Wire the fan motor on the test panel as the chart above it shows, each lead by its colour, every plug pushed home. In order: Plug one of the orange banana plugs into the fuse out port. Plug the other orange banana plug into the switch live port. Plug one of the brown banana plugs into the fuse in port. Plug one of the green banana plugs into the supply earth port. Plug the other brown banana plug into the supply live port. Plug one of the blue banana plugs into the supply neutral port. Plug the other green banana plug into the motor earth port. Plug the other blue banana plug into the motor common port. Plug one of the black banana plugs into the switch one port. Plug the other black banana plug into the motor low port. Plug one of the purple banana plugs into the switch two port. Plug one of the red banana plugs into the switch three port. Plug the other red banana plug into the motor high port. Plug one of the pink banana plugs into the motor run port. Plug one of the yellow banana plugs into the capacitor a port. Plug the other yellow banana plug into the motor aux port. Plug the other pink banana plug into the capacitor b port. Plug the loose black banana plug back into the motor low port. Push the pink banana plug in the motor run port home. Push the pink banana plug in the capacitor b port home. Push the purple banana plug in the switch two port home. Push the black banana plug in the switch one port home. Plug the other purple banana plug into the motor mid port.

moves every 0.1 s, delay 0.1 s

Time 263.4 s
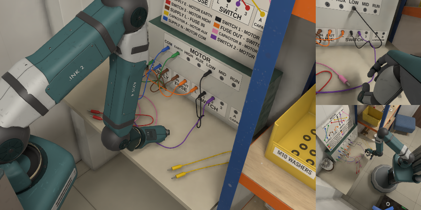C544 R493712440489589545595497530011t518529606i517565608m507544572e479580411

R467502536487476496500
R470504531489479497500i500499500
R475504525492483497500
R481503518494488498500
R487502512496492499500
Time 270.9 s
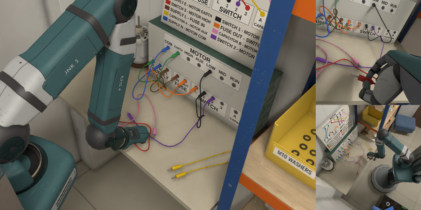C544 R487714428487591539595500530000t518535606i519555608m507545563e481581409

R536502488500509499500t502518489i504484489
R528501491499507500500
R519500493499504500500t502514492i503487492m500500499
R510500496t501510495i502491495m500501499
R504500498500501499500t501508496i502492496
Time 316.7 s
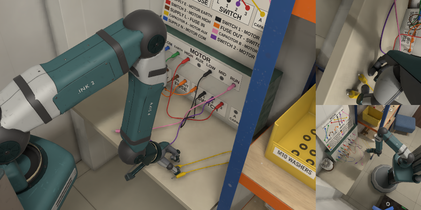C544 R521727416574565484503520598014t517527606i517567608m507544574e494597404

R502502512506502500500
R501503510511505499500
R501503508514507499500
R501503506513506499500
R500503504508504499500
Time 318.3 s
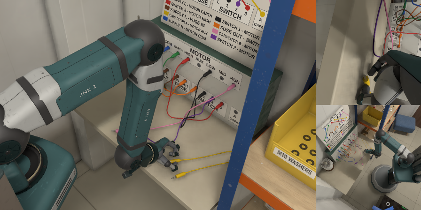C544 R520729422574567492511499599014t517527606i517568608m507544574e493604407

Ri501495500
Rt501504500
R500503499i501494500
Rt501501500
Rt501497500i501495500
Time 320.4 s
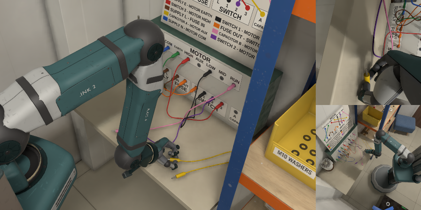C544 R520728422573568492512499599002t518532606i519555608m507544569e493603407

R501503499503511518500m500500497
R501503499505514521500
R500504498506517521500m500500497
R500504498507518521500
R500504498508520519500
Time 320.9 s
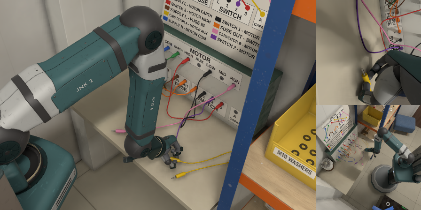C544 R520729422542589484537499593002t518532606i519555607m507544565e492593404

R500504498509521518500m500501498
R500504498509522516500
R500503498510522515500
R500503498511523513500
R500503498512523512500
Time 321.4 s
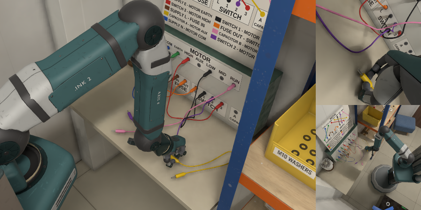C544 R518730422511599492570499572002t518533606i519554607m507545563e493590401

R500503497512523511500
R500503497513523510500
R499503497514523509500
R499503498515523508500
R499503498516523506500
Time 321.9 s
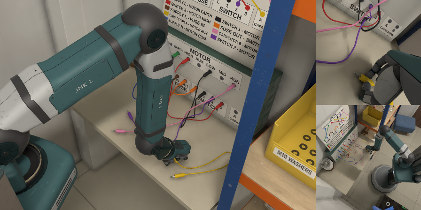C544 R518730422494598518594499534002t517533606i519554607m507545563e495591400

R499503498517522505500
R499503498518521504500
R499503499519520503500
R499503499519518501500
R499503499518516500500
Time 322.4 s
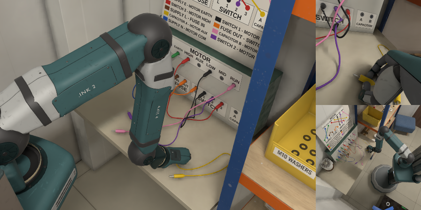C544 R518730423501587550600499500002t518533605i519554607m507545563e497598400

R499503499514511500500
hold
R500503499502502500500
hold
hold
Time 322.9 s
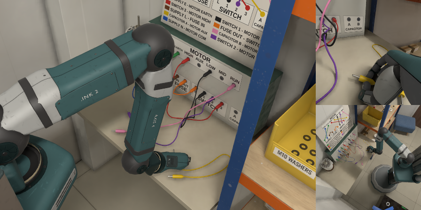C544 R518730423505582557600500493002t518533605i519554607m507545563e498602400

hold
hold
R500500500
hold
hold
hold
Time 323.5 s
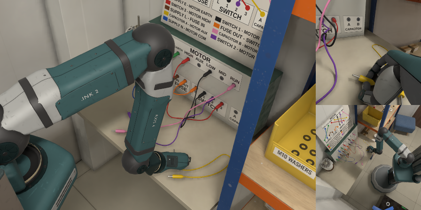C544 R518730423504582557600500493002t518533606i519554608m507545563e498602400

hold
R500500500
hold
hold
hold
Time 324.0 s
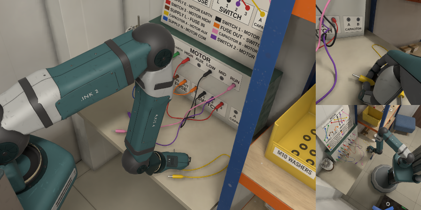C544 R518730423504582557600500493002t518533606i519554608m507545563e498601400

Ri501496498
Rt500501500i500499500
Rt500498500i500502500
Rt500496500i500504499
Rt500494501i500504499
Rt500496501
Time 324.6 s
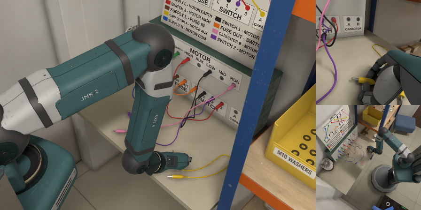C544 R518730423504582557600500492009t518528606i519559607m507545563e498601400

Rt499498500
Rt499499499
hold
R499501497
R499501496
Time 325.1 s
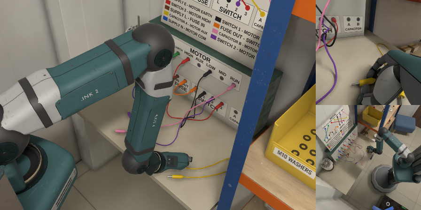C544 R518730423505582557600500492010t517527605i519560607m507545563e498602400

hold
R500501499500500501500
R500503500
R500504500500500500500
Ri499500501
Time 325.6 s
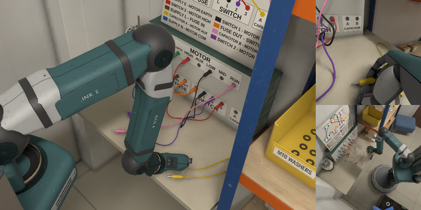C544 R518730422505582557600500492010t518527605i519560607m507545563e498602399

Rt499500501
hold
hold
Rt500504501i500496501m499499511
hold
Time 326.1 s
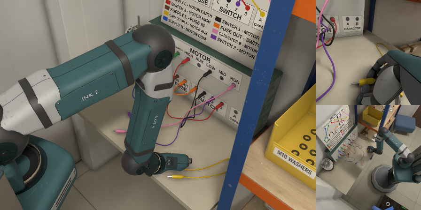C544 R518730422505582557600500492009t518528606i518559607m507544565e498602399

Rt500504501
Rt499501500i500500499
R499504500t500505498i501495498m500500499
Rt500509496i502492496m500500497
R500502500t500510496i502491496
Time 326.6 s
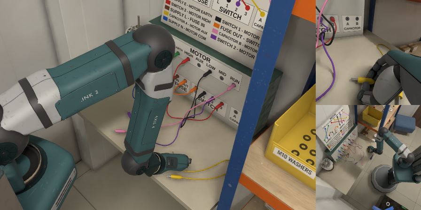C544 R518730422505582557600500492002t520533606i519555606m506543572e498602399

R500498500i501491496m500500497
R500494500m500500497
R500490500t499506497i500493497m500500497
R500488500t499502498i501496498m500500497
R500488500m500500497
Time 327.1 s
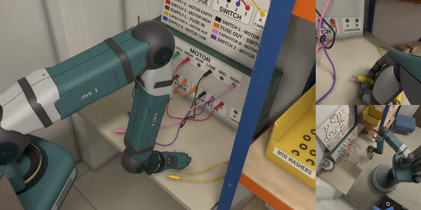C544 R518727422505582557600500492001t519534606i519555607m506544567e498598399

R500490501m500500497
R500494500m500500497
hold
R500500500m500501498
hold
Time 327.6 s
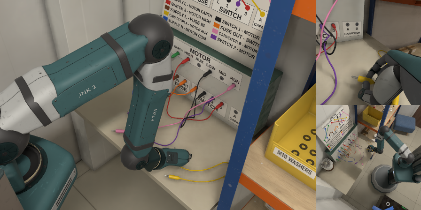C544 R518724422505582557600500492001t519534606i519556607m506544563e497595398

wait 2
R500500491500502500500t499503498i501494497
R500498481500504500500t499506497i501492496
R500490471500507500500
R500479468500508501500t500508496i502490496
R497465472501509503500
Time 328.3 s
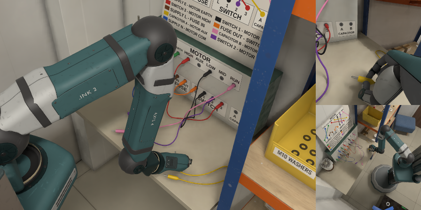C544 R518721414508582557599500485001t519534606i519555608m506545563e499592392

R495454481504509505500t500510495i502489494
R496452491507512510500t501512493i502487492
R502457501510516516500t501514491i502485490
R516473516512518520500t501516490i501484489
R530488529512519521500t502518489i504483488
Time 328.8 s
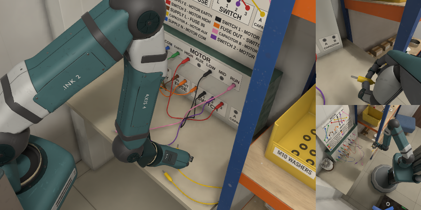C544 R519699410507575565589525462001t519534606i519555608m506545563e488566384

R539495537511521522500
R540497538509521522500i504482487
R539503537507520519500t501518489
R538510536505517515500
R538520535503513511500
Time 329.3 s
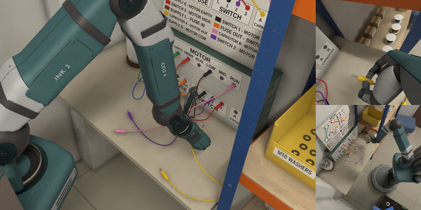C544 R536698428507567574560557443000t519534606i519554608m506545563e486567390

R536525534501508508500
R535526532501505506500
R534522531501504504500
R531515527
R526508523
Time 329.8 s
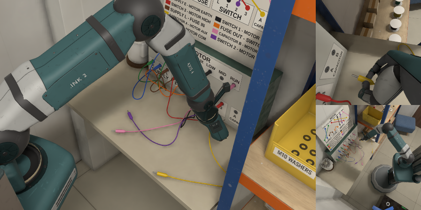C544 R554710446507567574544564437000t519534606i519555608m506545563e494586398

R519504517500499500500
R513503511
R507502505t501516490i504484488
Rt501512493i503487492m500501499
Rt500508496i502491495
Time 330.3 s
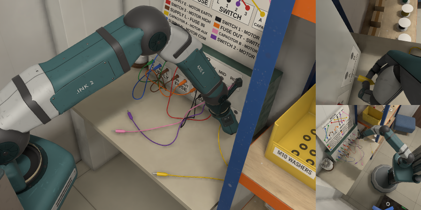C544 R562712453507567574544564438001t519534606i519555608m506545563e495592400

hold
hold
Ri501491494m500500501
hold
hold
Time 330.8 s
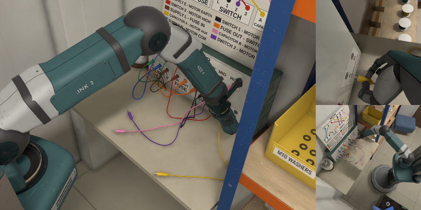C544 R562712453507567574545564438001t519534607i520555608m506546562e495592400

hold
R501500501498497502500
R502500502496495503500
R503500503496496503500
R503500503
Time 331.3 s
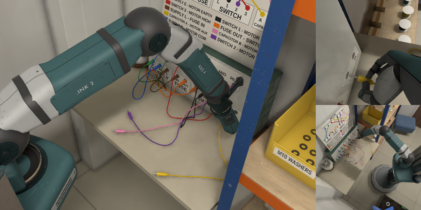C544 R562712453502570572546563437001t519534607i519555608m506546563e495593400

R503499503
R503499503
R504499503
R504498502
R503498501
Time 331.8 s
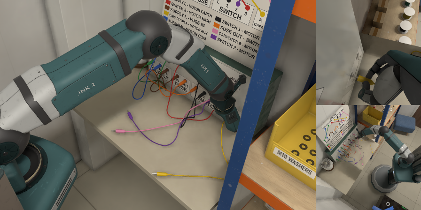C544 R564712455501570571545563437002t519534607i519555608m506546563e496595400

Rt501508495
hold
hold
R501500501502502498500
R502500502504504497500
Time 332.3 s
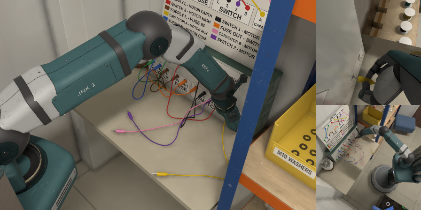C544 R564712455502570572545563437002t518534607i519555608m506546563e496595400

R503499503
R504499504t502510494i502489493
R505499505t502512493i502487492
R505499506t503514492i503486491
R506498506t503516491i504484490
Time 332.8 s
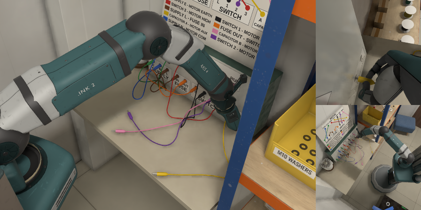C544 R565711456505568573545564438001t518534607i519555608m506546563e496595401

R507498507t503517490i504483488
R509498508t503518489i504482487
R508499508
R507498507500499499500t502518489
R506498506
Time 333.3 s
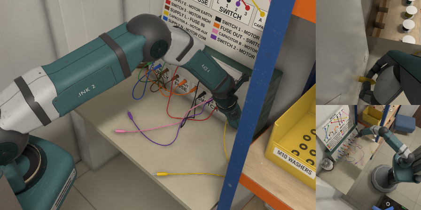C544 R567711458505568573545564438001t517535606i519555608m506546563e496597401

R504499504
R502500501
R501501499500500500500
R499501498
hold
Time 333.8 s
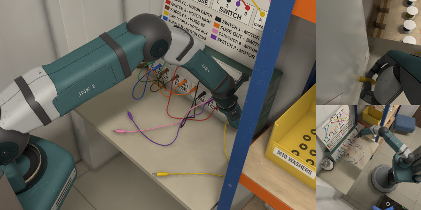C544 R567711458505568574545564438001t516535606i519556609m506546563e496596401

Rt503516491i504483488
Rt503516490i504482488
Rt503517489i504482487
Rt502513493i503486491
Rt501505498i501495498
Rt500499500i500501500
Rt500497500i500503500
Rt500495500i499505500
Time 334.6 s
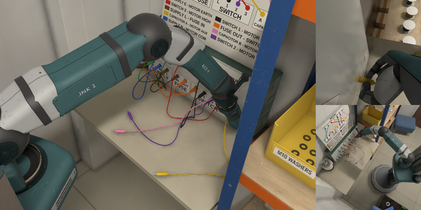C544 R567711458505568573545564438004t517532606i519557609m506546563e496596401

Rt500493501i499509499m500499505
Ri499506499m500498507
Rt501501500m500498507
R500499499m500500506
R499493493500501500500i500499500m500500505
